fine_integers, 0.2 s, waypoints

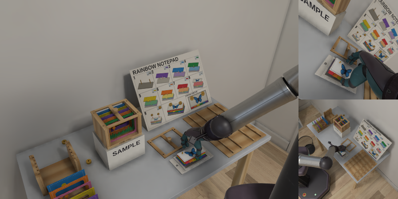R 468 235 50, -1 1 -100, 79 61 0, 57, tips 16 11 124, 24 82 125, 6 82 125, -10 40 64, -21 39 58. Base. Camera -268 314 811, 81 10 -57, 12 -99 -1
46788,23497,4966,-13747,-28148,-43,5674,1558,1056,12435,2379,8219,12519,606,8239,12510,-1018,4010,6442,-2124,3897,5844,0,0,0

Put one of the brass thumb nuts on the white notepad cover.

46538,23757,8693,-13749,-28152,-37,5693,1458,1061,12436,2376,8240,12519,602,8260,12514,-1021,3996,6567,-2076,3901,5863,0,1,0
